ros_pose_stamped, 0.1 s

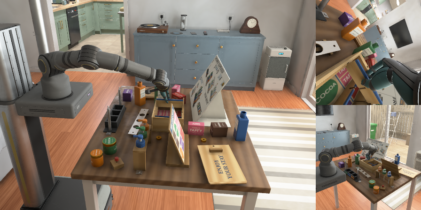R 599 108 107, 26 11 -96, -6 99 10, 0, tips 13 33 104, 19 45 106, 4 45 105. Base. Camera 666 -1124 692, -8 89 -44, 100 10 1
pose: {position: {x: 0.5988, y: 0.1077, z: 0.1075}, orientation: {x: -0.023, y: 0.989, z: 0.055, w: 0.134}}
gripper: {position: 0.0000}
thumb: {thumb_x: 0.0135, thumb_y: 0.0326, thumb_z: 0.1040}
index: {index_x: 0.0185, index_y: 0.0452, index_z: 0.1060}
middle: {middle_x: 0.0041, middle_y: 0.0452, middle_z: 0.1052}
base: {forward: 0.0000, left: 0.0000, turn_left: 0.000}

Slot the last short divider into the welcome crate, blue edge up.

pose: {position: {x: 0.5989, y: 0.1081, z: 0.1000}, orientation: {x: -0.023, y: 0.989, z: 0.055, w: 0.134}}
thumb: {thumb_x: 0.0148, thumb_y: 0.0421, thumb_z: 0.1014}
index: {index_x: 0.0178, index_y: 0.0396, index_z: 0.1041}
middle: {middle_x: 0.0041, middle_y: 0.0414, middle_z: 0.1035}
base: {forward: -0.0001, left: 0.0002, turn_left: 0.000}
